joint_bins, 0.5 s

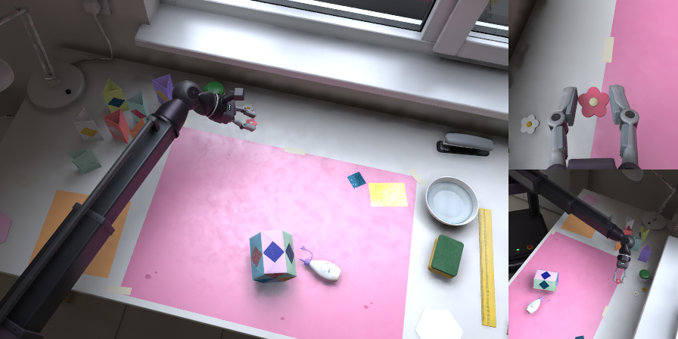R joints -29 232 244 -52 -68 -106, 1017 383 108, 69 -45 -57, -55 -84 0, 30. Torso joints 469. Camera 662 -180 1174, 24 37 -90, 85 -52 1

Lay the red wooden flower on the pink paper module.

143 94 94 125 142 121 73 128
